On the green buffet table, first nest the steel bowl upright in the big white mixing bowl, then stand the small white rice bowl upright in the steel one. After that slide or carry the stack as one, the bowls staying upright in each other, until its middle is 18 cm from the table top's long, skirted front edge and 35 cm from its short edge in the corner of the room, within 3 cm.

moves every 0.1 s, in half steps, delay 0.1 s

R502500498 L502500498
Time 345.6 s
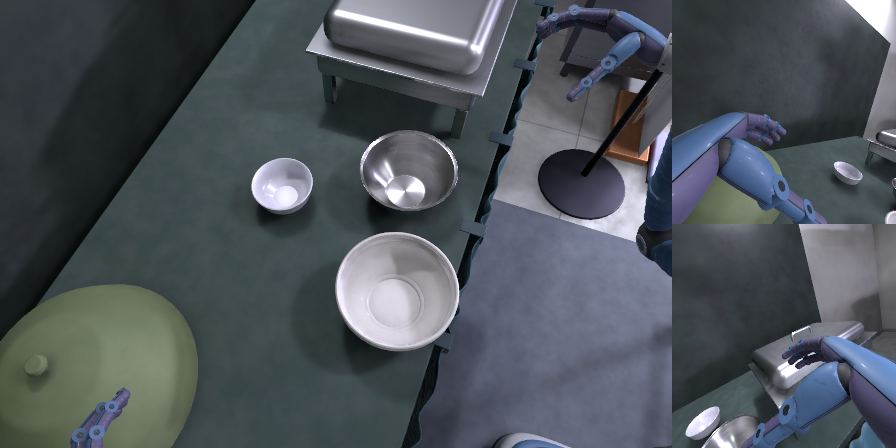C562 R584647402409540490481480596117t515473639i523611642m506611642r489611637e671749364 L439647261528550582582531453116t515527639i523389642m506389642r489389637e495725149

R497504492504498498500t500503501i500496500m500496500r500496500
R488508483511498495500t500506502i500493500m500493500r500493500
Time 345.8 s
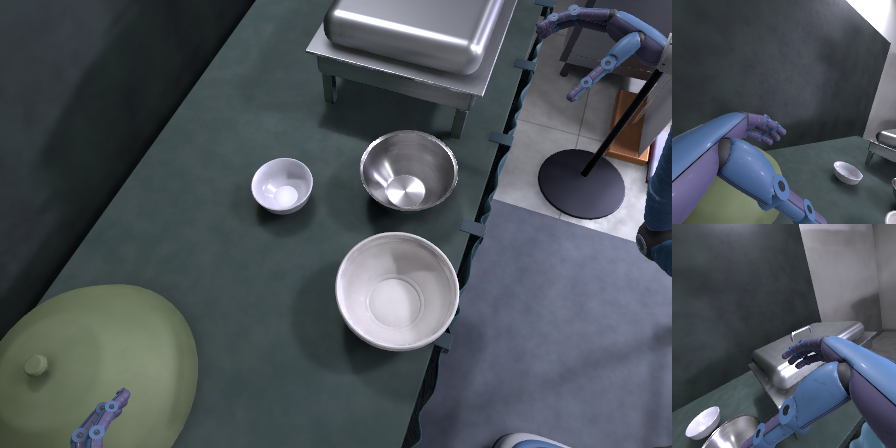C562 R583648401410542490480479596117t515475639i523608642m506609642r489609637e671749364 L439647261528550582582531453116t515527639i523389642m506389642r489389637e495725149

R478516472519496492500t500509502i500490500m500490500r500490500
R472520465525492489500t500510501i500490500m500490500r500490500
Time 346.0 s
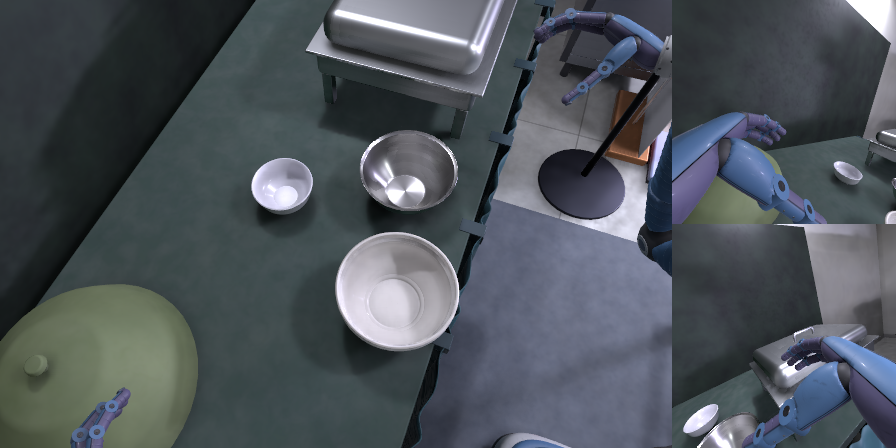C562 R581649399411544492479474594110t515479641i523603642m506604642r489604637e672749363 L439647261528550582582531453116t515527639i523389642m506389642r489389637e495725149

R467524460529492486500t500509503i500490500m500489500r500489500
R464526456531492486500t500509501i500490500m500489500r500489500
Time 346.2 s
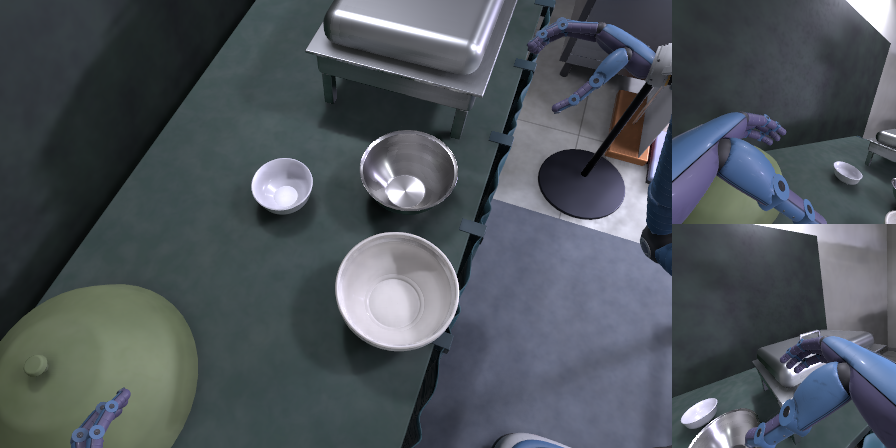C562 R576653394414551495473463589094t515486643i523595642m506595642r490595637e674750363 L439647261528550582582531453116t515527639i523389642m506389642r489389637e495725149

R464528454531490486500t500511500i500489500m500489500r500489500
R462530456531490486500t500512500i500489500m500490500r500490500 L501502496
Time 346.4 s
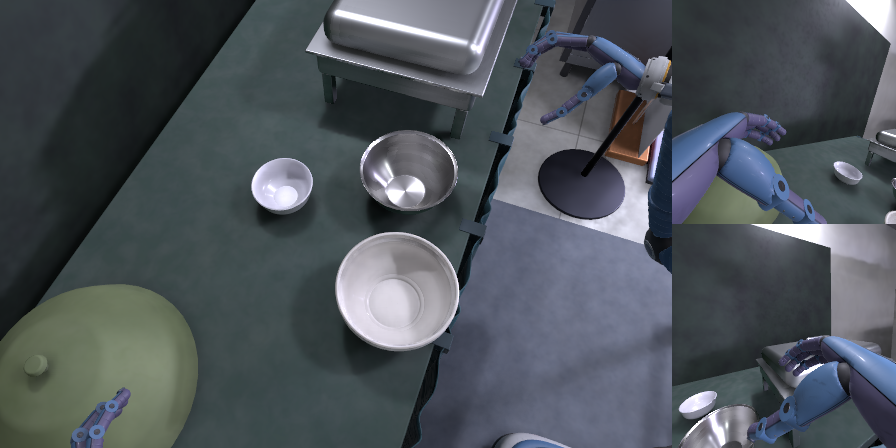C562 R573657390417556498468455583078t515495642i523588642m506588642r490588637e676750362 L439647261528550582582531453116t515527639i523389642m506389642r489389637e495725149

R462528456531492486500t500504500i500489500m500490500r500490500
R464528454531492486500t500503500i500490500m500489500r500490500
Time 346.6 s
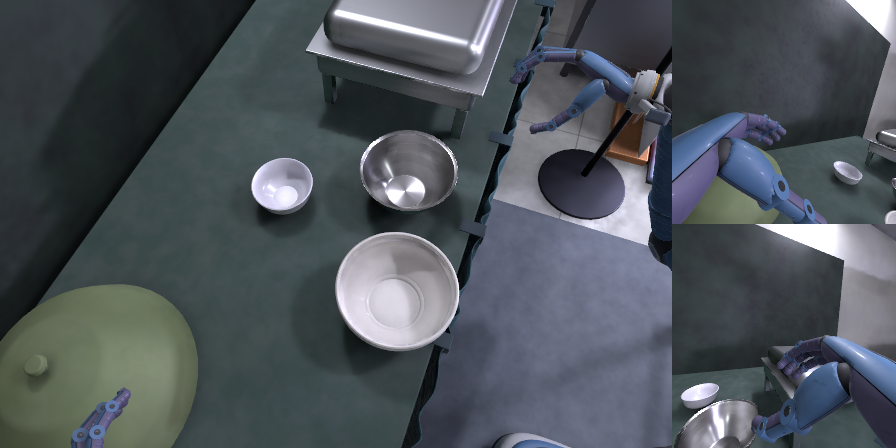C562 R569659387420560502464449578072t515496645i523582642m506583642r490583637e678750362 L439647261528550582582531453116t515527639i523389642m506389642r489389637e495725149

R464528454533490486500t500504498i500490500m500489500r500489500
R463532458532490484500t500507499i500495500m500495500r500495500
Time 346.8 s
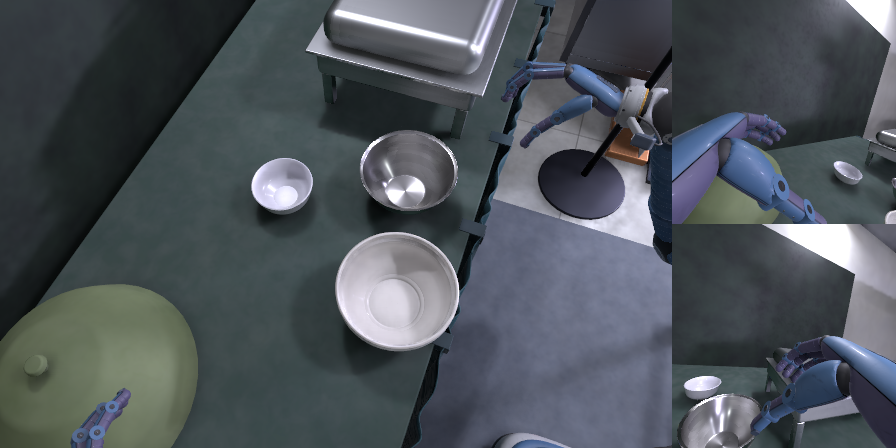C562 R564663381424564508457441568061t515499643i523574642m506574642r490575637e681749362 L439647261528550582582531453116t515527639i523389642m506389642r489389637e495725149

R463536460530492484500t500506501i500495500m500495500r500495500
R465538462531492486500t500507501i500496500m500496500r500496500
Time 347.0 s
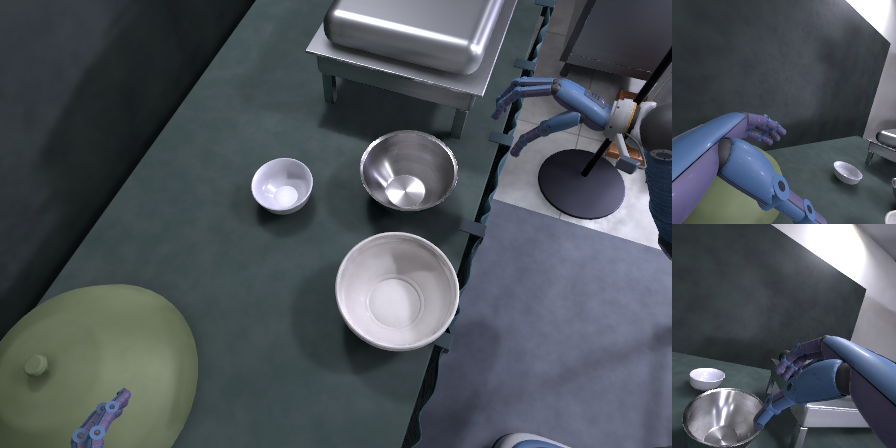C562 R561666379427567512453437562057t515501643i523573642m506573642r490574637e683747363 L439647261528550582582531453116t515527639i523389642m506389642r489389637e495725149

R464544466531490486500t500509501
R464550470531490486500t499500500i500499500m500499500
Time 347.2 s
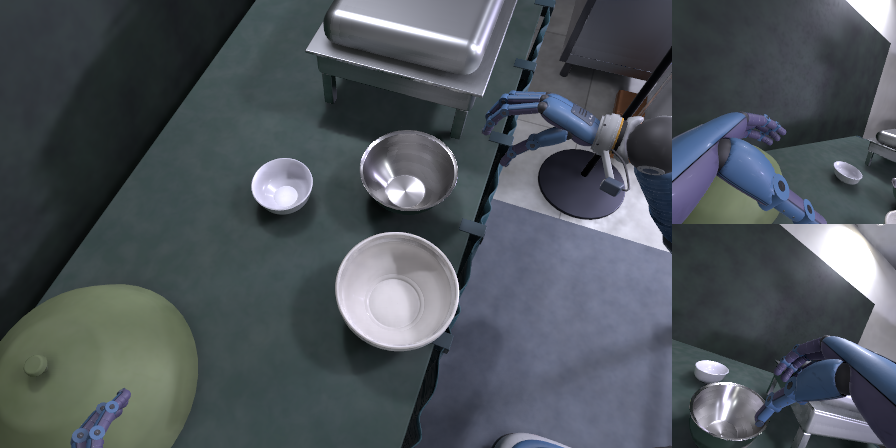C562 R557673375431570519446433550047t515508644i523570642m506570642r490571637e685746363 L439647261528550582582531453116t515527639i523389642m506389642r489389637e495725149

R467560480531492486500t500507501i500495499m500497499
R471570493529492486500t500501500i500499500m500501500
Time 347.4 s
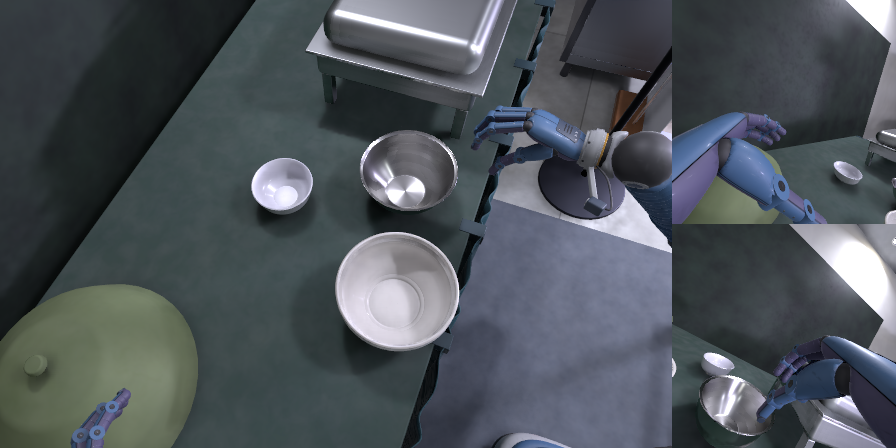C562 R553680374434571525441430541044t515509644i523568642m506569642r490570637e688746362 L439647261528550582582531453116t515527639i523389642m506389642r489389637e495725149

R476564501523492489500t500504500i500501500m500501500
R484546502515494492500t500502500i500501500m500501500
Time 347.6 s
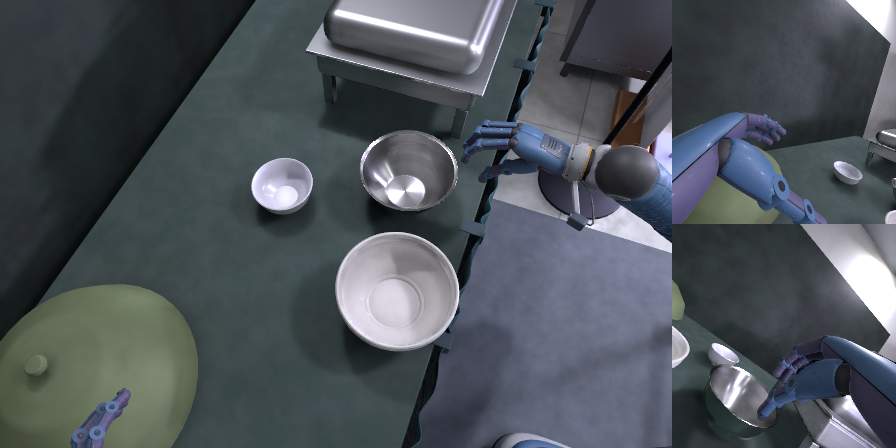C562 R551686374436571529437430533045t515510644i523569642m506570642r490570637e691747361 L439647261528550582582531453116t515527639i523389642m506389642r489389637e495725149

R492528501507498495500t500510501i499495499m500497499
R496514500504500498500t500501500i500501500m500500501
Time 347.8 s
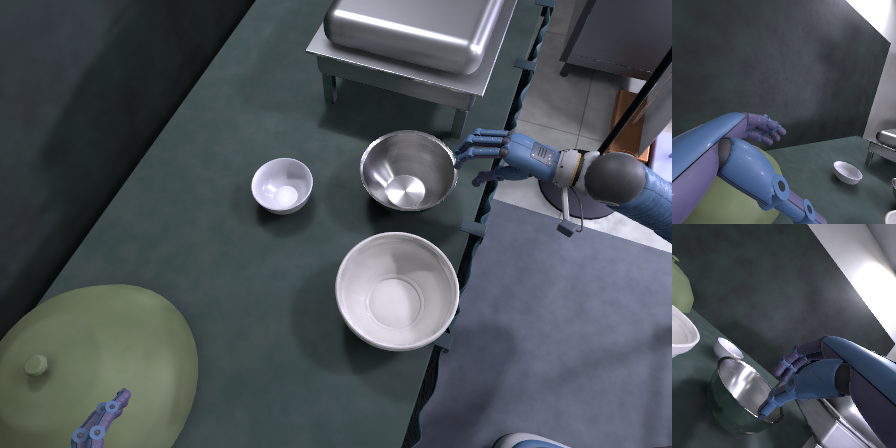C562 R550689375437572530436430532037t515516645i522566641m506568641r490570637e692747360 L439647261528550582582531453116t515527639i523389642m506389642r489389637e495725149

R498506500502500500500t500499500m500501501
R500502498
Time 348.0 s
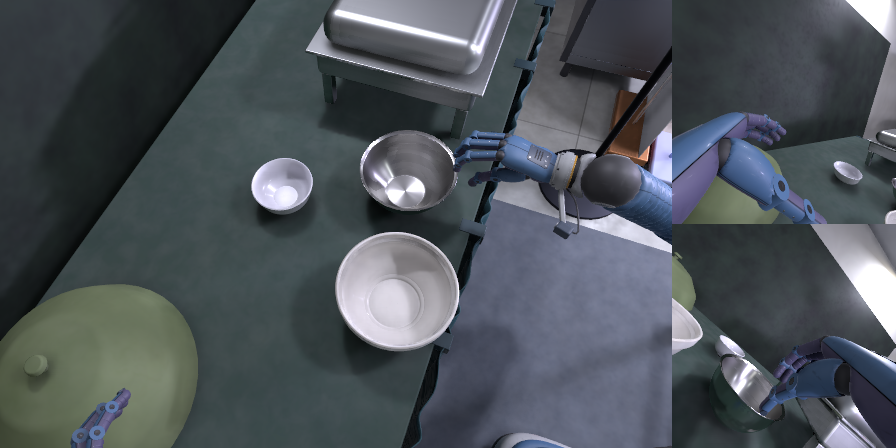C562 R550689375437571530436430531042t515513645i523570642m506570642r490570637e692747360 L439647261528550582582531453116t515527639i523389642m506389642r489389637e495725149

hold
R502500498
hold
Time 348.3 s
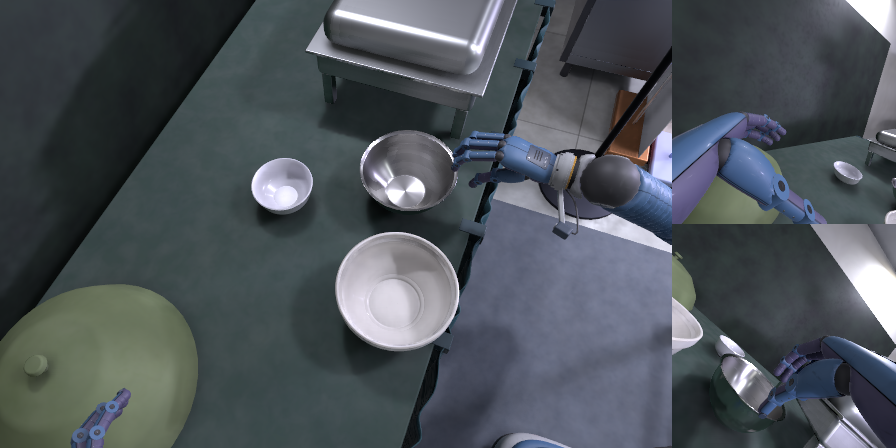C562 R550689375437571530436430531043t515512645i523570642m506570642r490570637e692747360 L439647261528550582582531453116t515527639i523389642m506389642r489389637e495725149

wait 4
R503500496
hold
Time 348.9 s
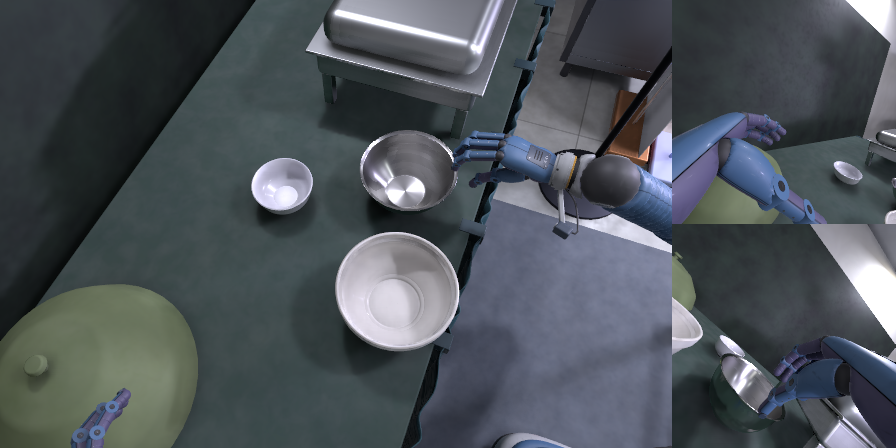C562 R550689375437571530436430531043t515512645i523570642m506570643r490570637e693747360 L439647261528550582582531453116t515527639i523389642m506389642r489389637e495725149

hold
R500500500502498500500
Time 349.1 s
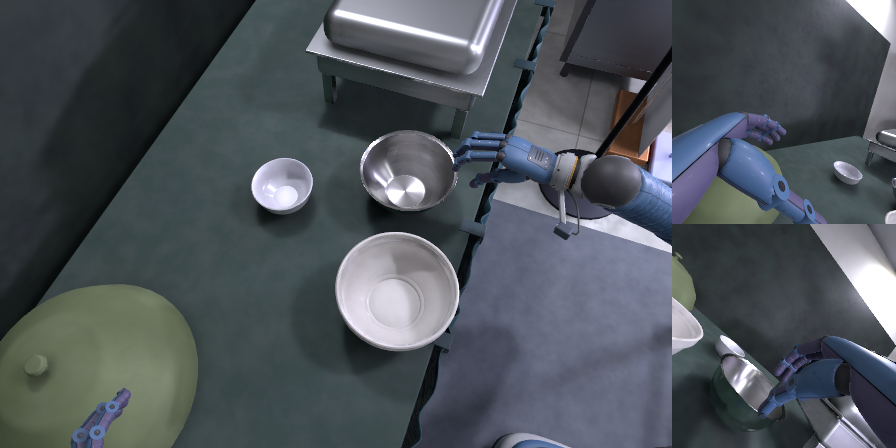C562 R550689375437571530436430531043t515512645i523570642m506570643r490570637e693747360 L439647261528550582582531453116t515527639i523389642m506389642r489389637e495725149

R503504508500490498500
R506508517500480498500i500499500m500498499r500498500
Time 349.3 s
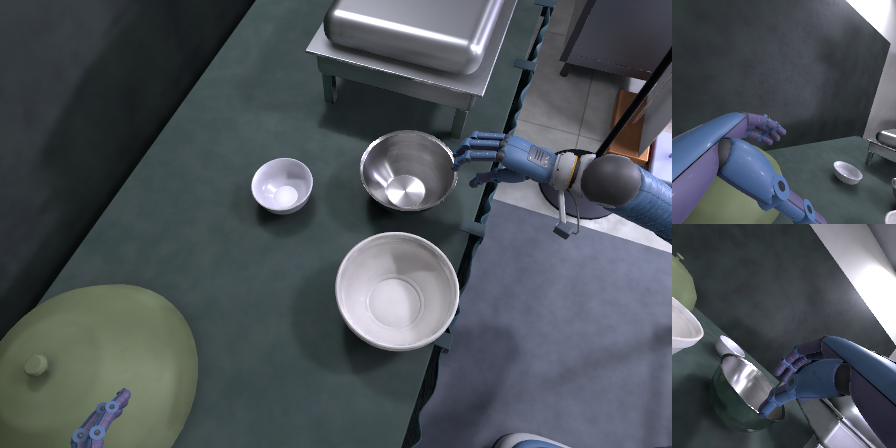C562 R550690376436572527433431528043t515512645i523570642m506570642r490570637e695746360 L439647261528550582582531453116t515527639i523389642m506389642r489389637e495725149

R507516527500474498500t500504500i500496501m500496500r500496500
R504524530498474496500i500496500m500496500
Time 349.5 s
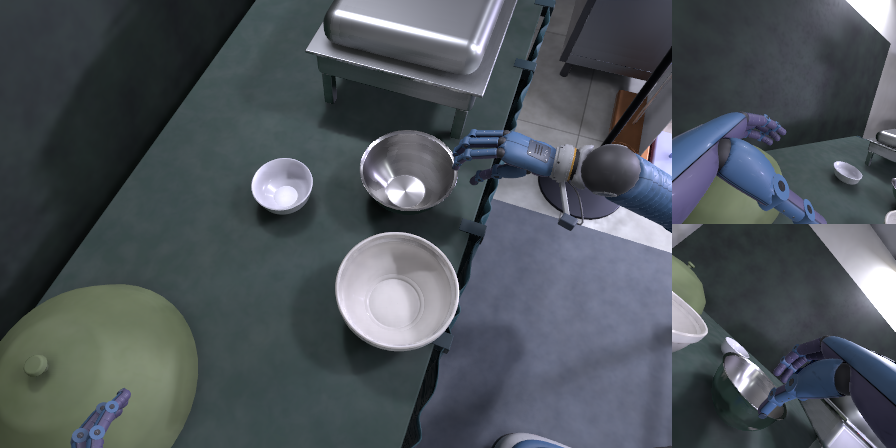C562 R551692379435573521430431521039t515514645i523568643m506567642r490567637e701741362 L439647261528550582582531453116t515527639i523389642m506389642r489389637e495725149

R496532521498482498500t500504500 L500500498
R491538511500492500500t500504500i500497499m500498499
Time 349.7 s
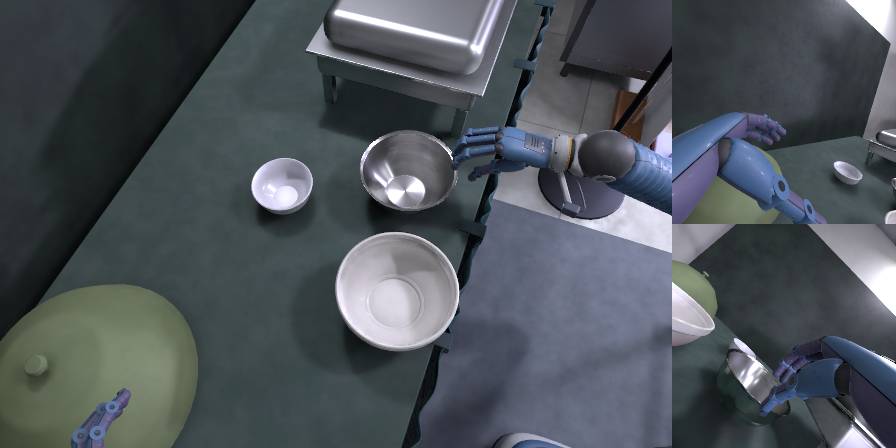C562 R550694381434573517429432518035t515516645i523566642m506566642r490567637e705737363 L439647261528550582582531453116t515527639i523389642m506389642r489389637e495725149

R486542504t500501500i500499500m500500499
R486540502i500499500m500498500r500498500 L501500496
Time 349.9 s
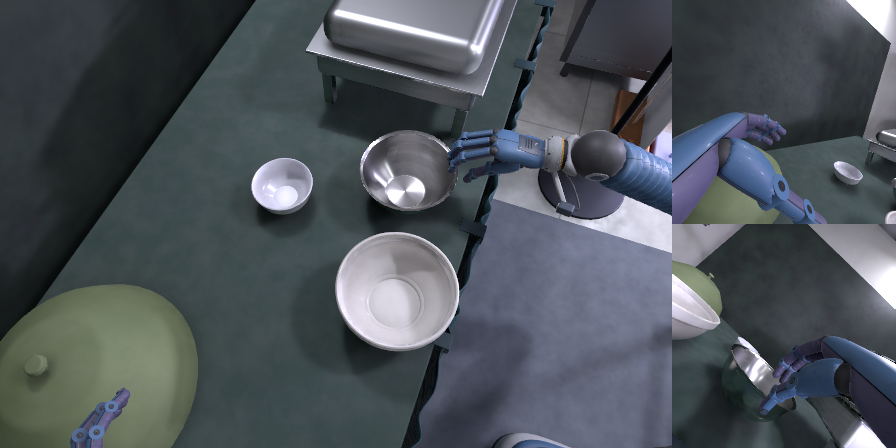C562 R549699381434573516429432517032t515518645i523565642m506565641r490566637e706739361 L439647261528550582582531453116t515527639i523389642m506389642r489389637e495725149

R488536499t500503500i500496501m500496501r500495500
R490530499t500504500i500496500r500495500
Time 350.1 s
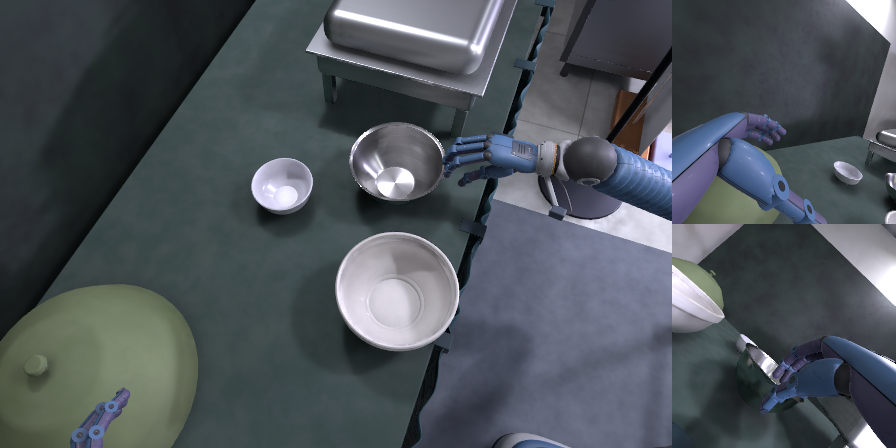C562 R547703382434573516429432517031t515518645i523564642m506564642r490564637e705741360 L439647261528550582582531453116t515527639i523389642m506389642r489389637e495725149

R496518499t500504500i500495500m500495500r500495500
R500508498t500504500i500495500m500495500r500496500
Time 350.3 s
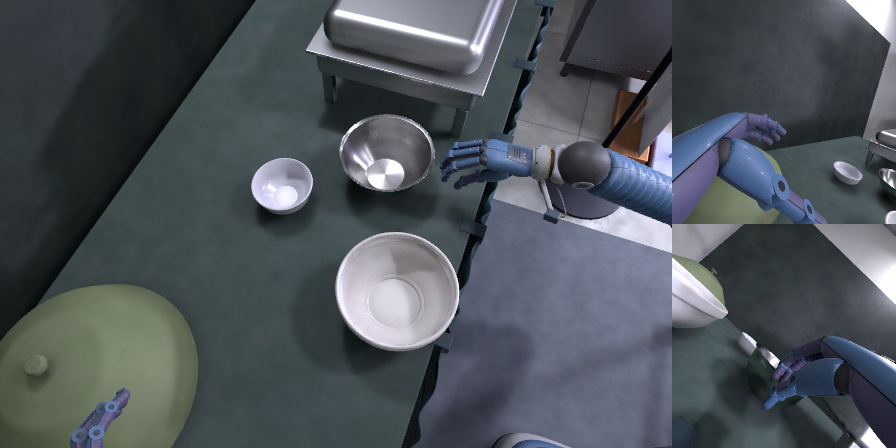C562 R547705382434573516429432517025t515521645i523561642m506561642r490561637e705742359 L439647261528550582582531453116t515527639i523389642m506389642r489389637e495725149

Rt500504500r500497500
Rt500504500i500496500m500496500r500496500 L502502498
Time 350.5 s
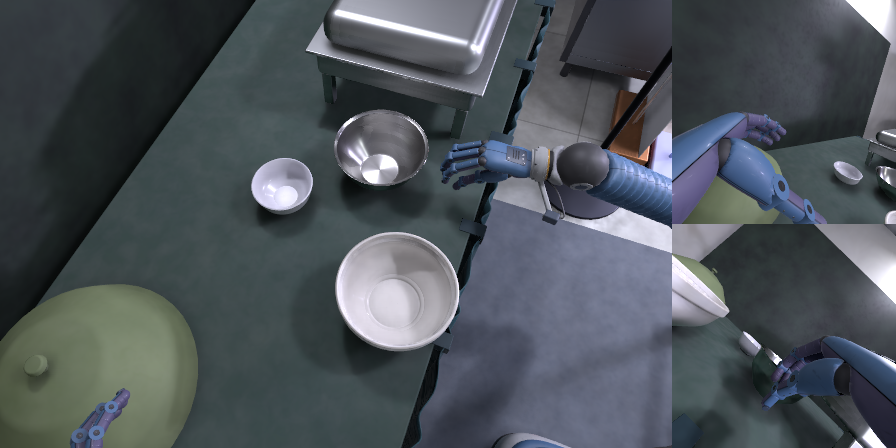C562 R547706382434573516429432517018t515524645i523557642m506557642r490558637e705742359 L439647261528550582582531453116t515527639i523389642m506389642r489389637e495725149

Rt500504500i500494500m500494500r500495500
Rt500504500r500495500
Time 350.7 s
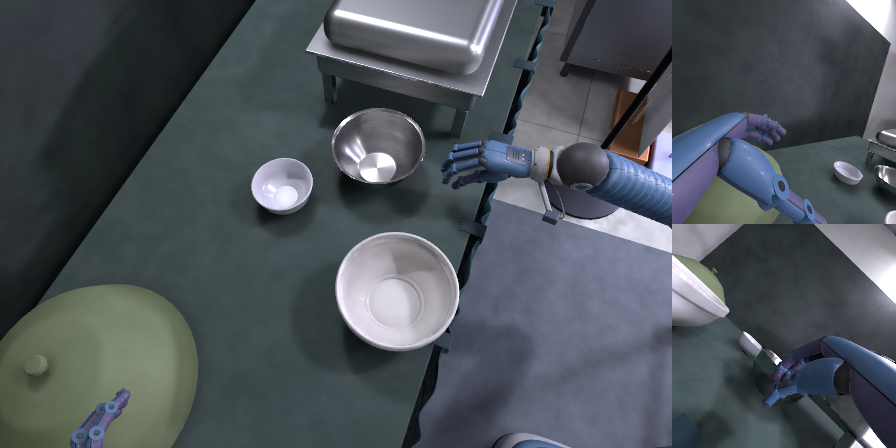C562 R547706382434573516429432517012t515526645i523553643m506553643r490555637e705742359 L439647261528550582582531453116t515527639i523389642m506389642r489389637e495725149

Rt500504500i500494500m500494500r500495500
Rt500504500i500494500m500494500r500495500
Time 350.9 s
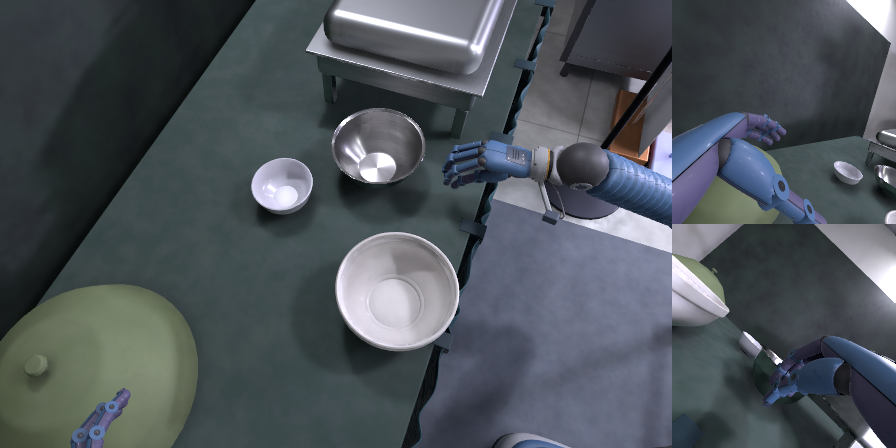C562 R547706382434573516429432517007t515529645i523550643m506550643r490552638e705742359 L439647261528550582582531453116t515527639i523389642m506389642r489389637e495725149

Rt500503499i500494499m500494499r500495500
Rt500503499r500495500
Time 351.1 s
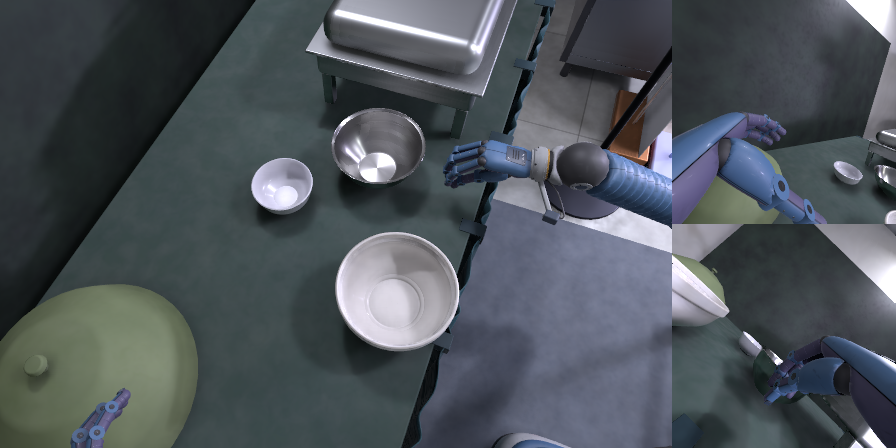C562 R547706382434573516429432517002t515530644i523547642m506547642r490549638e705742359 L439647261528550582582531453116t515527639i523389642m506389642r489389637e495725149

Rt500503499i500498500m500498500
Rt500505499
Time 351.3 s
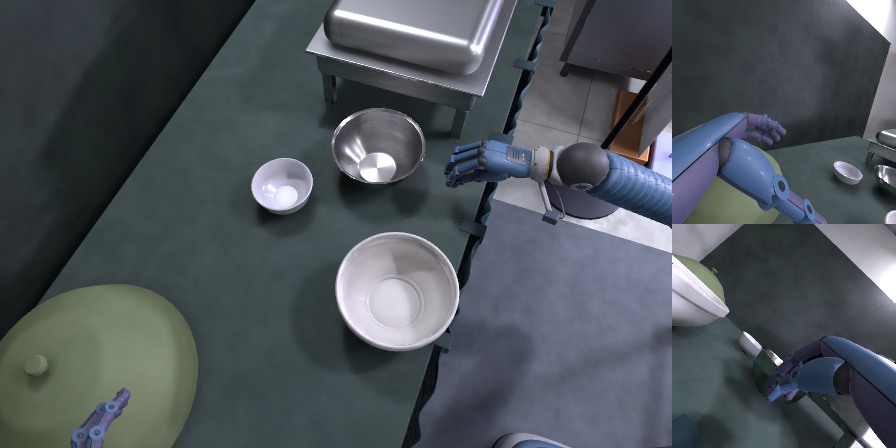C562 R547706382434573516429432517000t515533644i523546642m506545642r490546638e705742359 L439647261528550582582531453116t515527639i523389642m506389642r489389637e495725149

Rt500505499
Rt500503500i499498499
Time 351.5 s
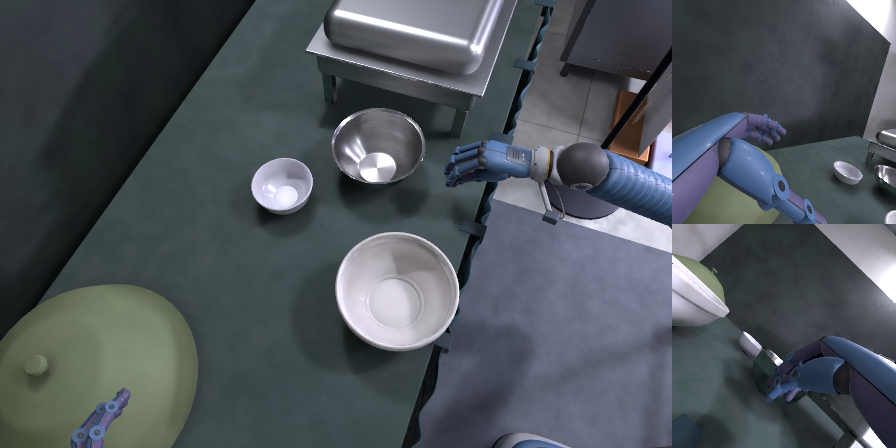C562 R547706382434573516429432517000t515535644i523545642m506545642r490546638e705742359 L439647261528550582582531453116t515527639i523389642m506389642r489389637e495725149

Rt500504500i499496498m500498499
hold
R500496500t500504500i499497499m500499499
R495484509t500498500i500504500m500505500r500506501
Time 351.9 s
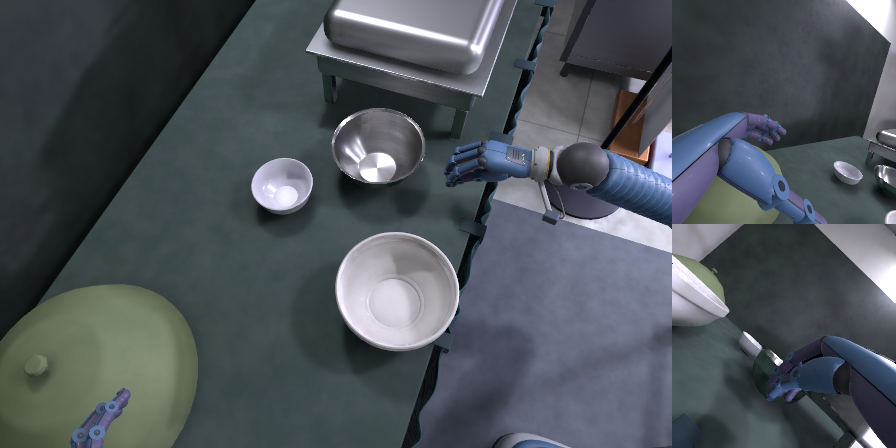C562 R546705382434573516429432517000t515535644i523545642m506545642r490546638e705742359 L439647261528550582582531453116t515527639i523389642m506389642r489389637e495725149

R491468521500500502500t500486501i501516501m500515501r500517501
R484448534t500479501i502523501m500521502r500522500
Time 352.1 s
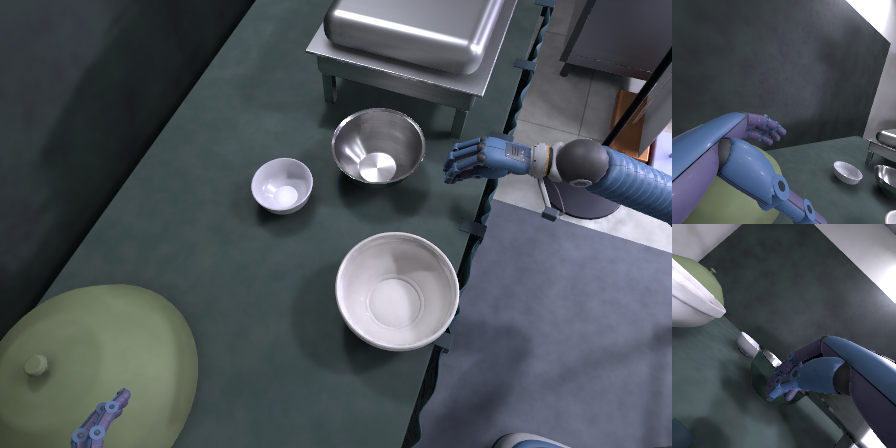C562 R545702384434573516429432517005t515531644i523551643m506551642r490553638e704739362 L439647261528550582582531453116t515527639i523389642m506389642r489389637e495725149

R479434543500500504500t500481500i499517499m500513499r500515499
R476430547502500504500i499510499m500511499r500509499
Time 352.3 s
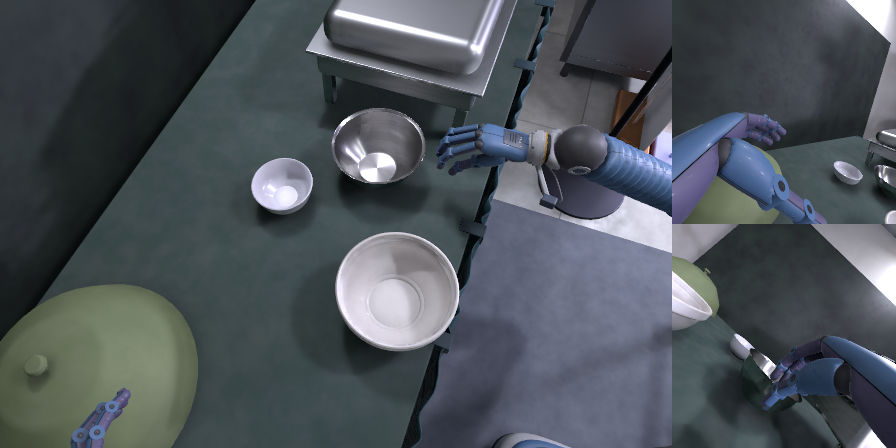C562 R543695389433572516430431517034t515516645i524566643m506564643r490567638e701734367 L439647261528550582582531453116t515527639i523389642m506389642r489389637e495725149

R477440543502500504500
R481470528
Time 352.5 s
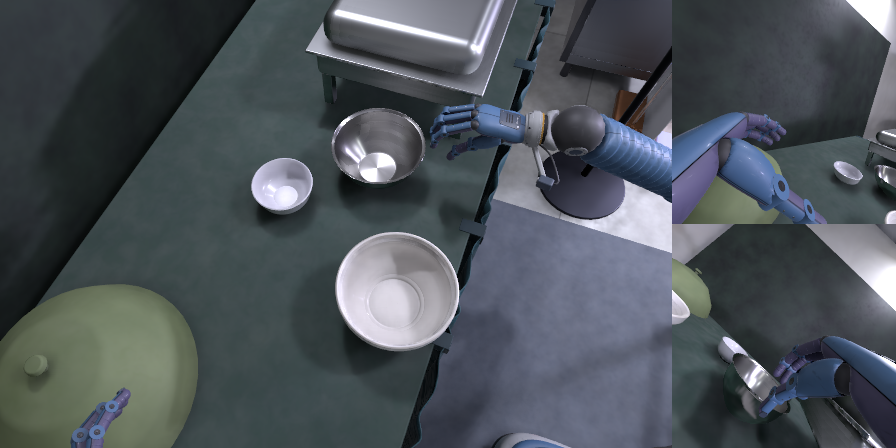C562 R540687395432571517431430516041t515514644i523570642m506569642r490570637e698729372 L439647261528550582582531453116t515527639i523389642m506389642r489389637e495725149

R486500514
R493510505
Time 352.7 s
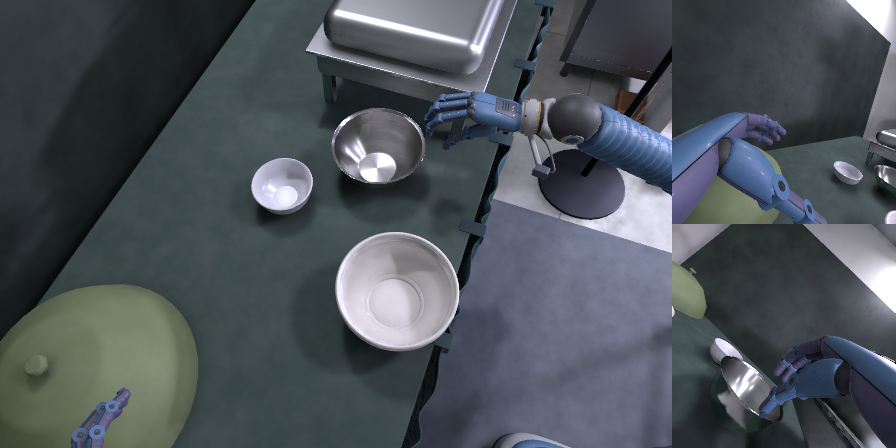C562 R538688396432571517431430517042t515513644i523570642m506570642r490570637e697727373 L439647261528550582582531453116t515527639i523389642m506389642r489389637e495725149

R496506500
hold
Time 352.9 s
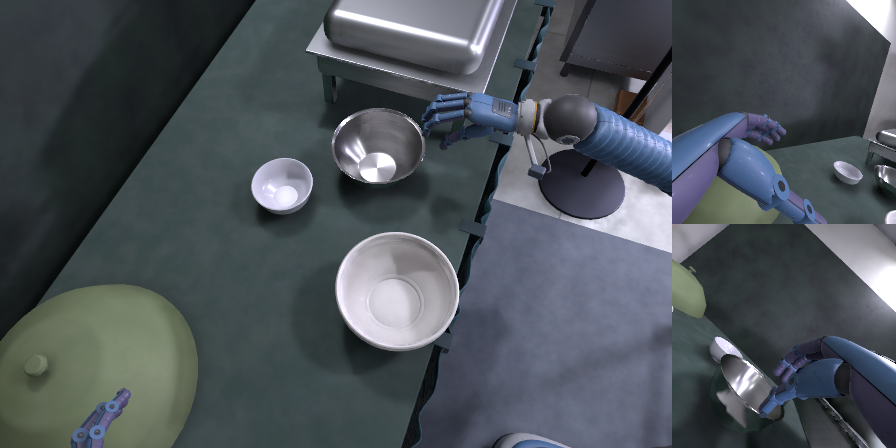C562 R538689397432571517431430516042t515513644i523570642m506570642r490570637e696728373 L439647261528550582582531453116t515527639i523389642m506389642r489389637e495725149

hold
R502500498
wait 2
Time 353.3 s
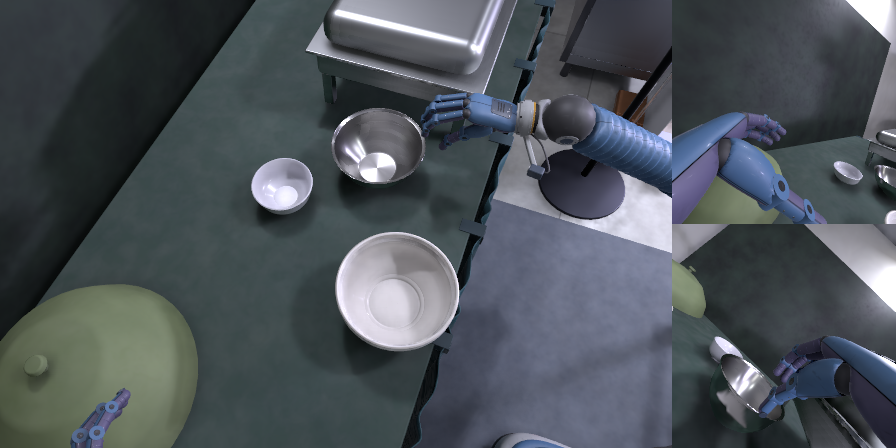C562 R538689397432571517431430516042t515513644i523570642m506570642r490570637e696728373 L439647261528550582582531453116t515527639i523389642m506389642r489389637e495725149

hold
R496516499
R490532501t500502500i500498500m500498500r500498500
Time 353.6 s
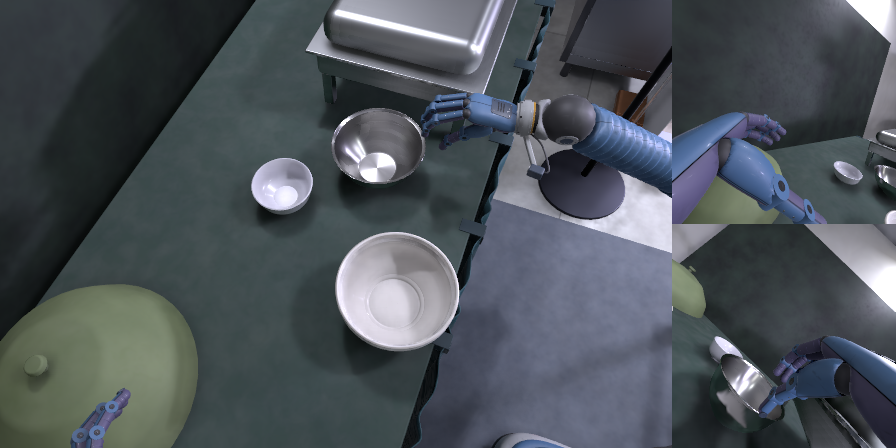C562 R537691397432571517431430516042t515513644i523570642m506570642r490570637e696728373 L439647261528550582582531453116t515527639i523389642m506389642r489389637e495725149

R484542502t500501500i500499500m500499500r500496500
R482544502t500508501i499496499m500498499
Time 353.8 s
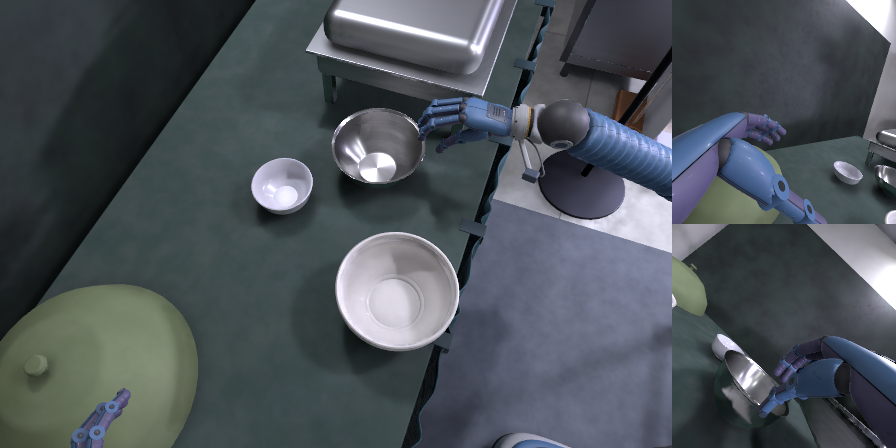C562 R536695398432571517431430516039t515515644i523569642m506569642r490569637e696730372 L439647261528550582582531453116t515527639i523389642m506389642r489389637e495725149

R484544502t500501500i500499500m500499500r500499500
R488540501t500503500i500496500m500496500r500498500
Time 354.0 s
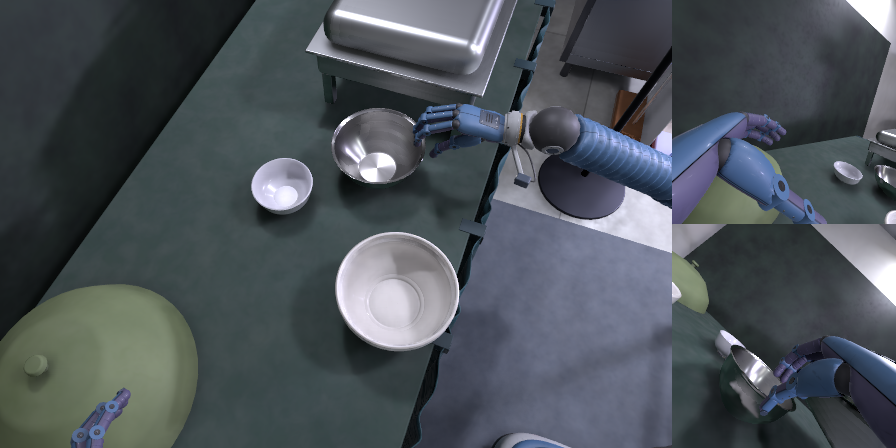C562 R533701398432571517431430516035t515518645i523567642m506568642r490567637e695733371 L439647261528550582582531453116t515527639i523389642m506389642r489389637e495725149

R490534501t500503500i500494501m500493501r500495500
R492528499i500490500m500490500
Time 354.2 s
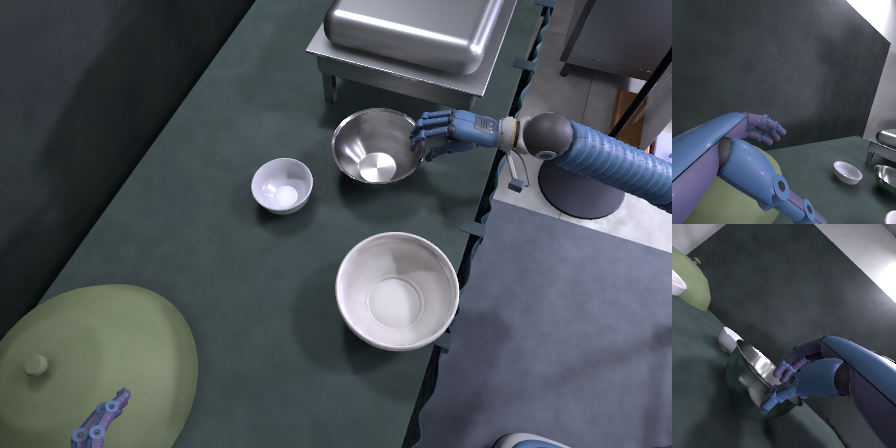C562 R532703398432571517431430516031t515519645i523564642m506564642r490565637e695734370 L439647261528550582582531453116t515527639i523389642m506389642r489389637e495725149

R494516499t500499500i500495500m500495500r500495500
R498506498t500501500i500499500m500499500r500495500
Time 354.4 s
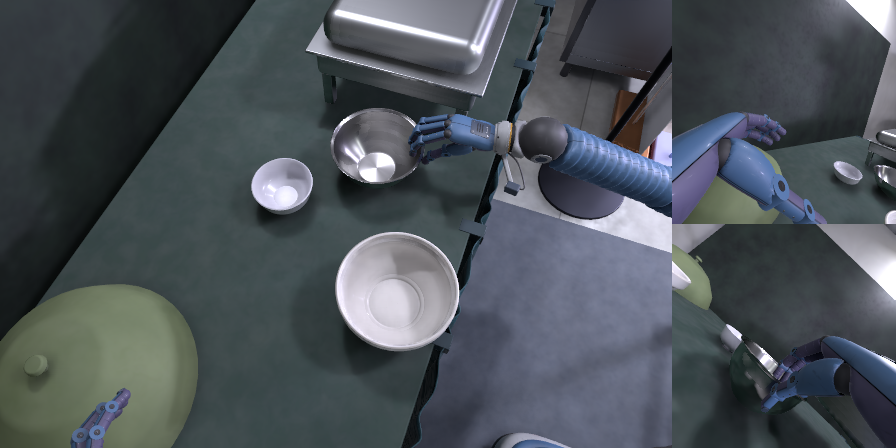C562 R532706399432571517431430517024t515520645i523559642m506559642r490562637e694735369 L439647261528550582582531453116t515527639i523389642m506389642r489389637e495725149

R502500498t500510500i499496498m500498499
Rt501523499i499490496m500495497r500494500
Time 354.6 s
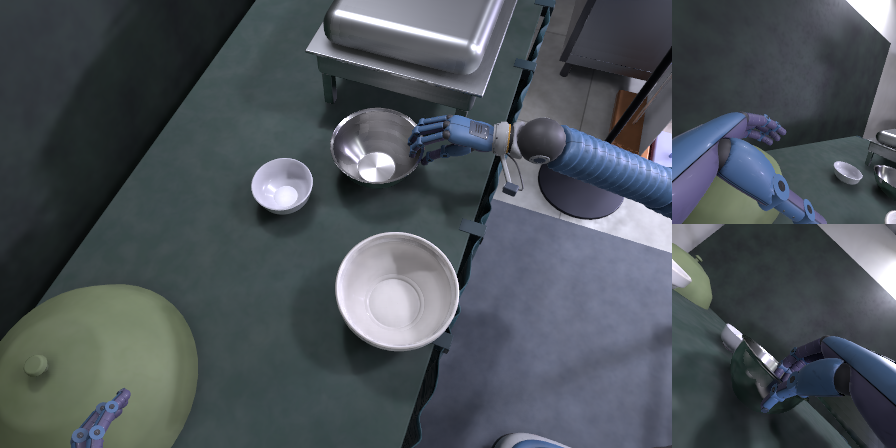C562 R532706399432571517431430516023t515521645i523558642m506559642r490560638e694735369 L439647261528550582582531453116t515527639i523389642m506389642r489389637e495725149

Rt501528498i498487495m500493497r500496498
Rt501527498i498488495r500494497
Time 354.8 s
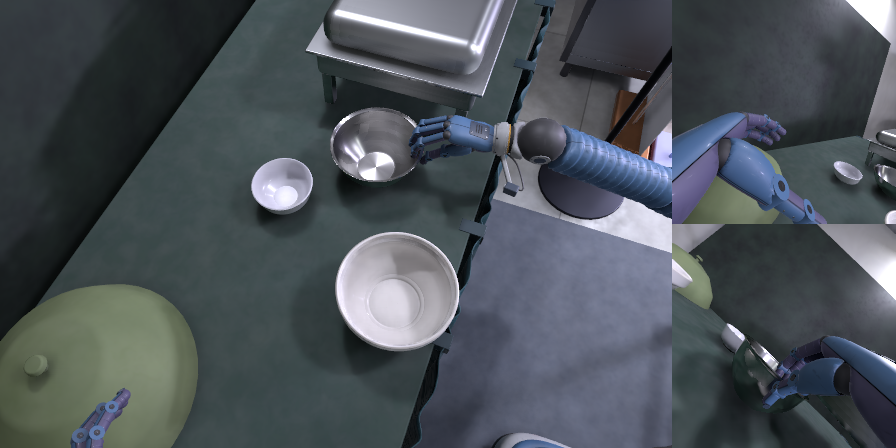C562 R532706399432571517431430516016t515526645i522557641m506557641r489560638e694735369 L439647261528550582582531453116t515527639i523389642m506389642r489389637e495725149

Rt501528498i498485495m500492498r500493497
R502498498500500502500r500494498
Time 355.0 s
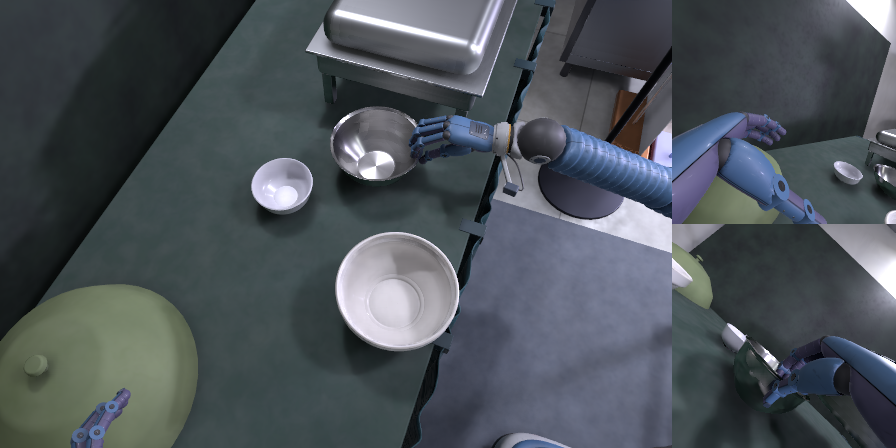C562 R532706399432571517431430517015t515526645i522556642m506556641r489559638e694735369 L439647261528550582582531453116t515527639i523389642m506389642r489389637e495725149

Rt501527497i499484494
hold
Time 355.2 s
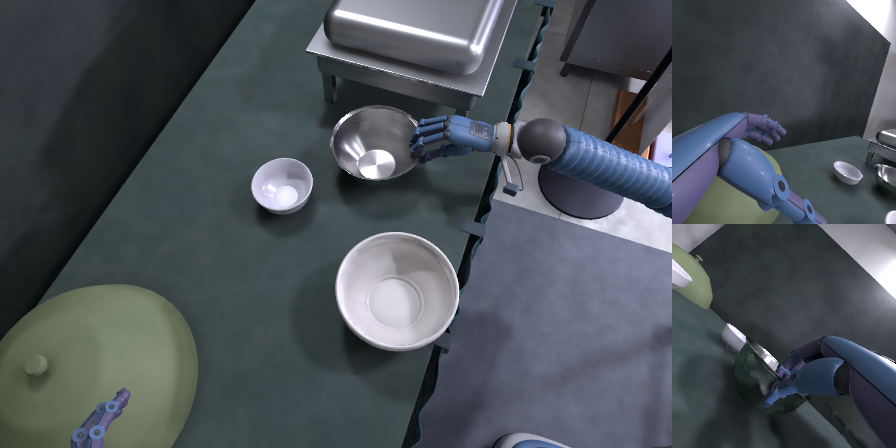C562 R532706399432571517431430517015t515526645i523556642m506555641r489559638e694735369 L439647261528550582582531453116t515527639i523389642m506389642r489389637e495725149

hold
hold
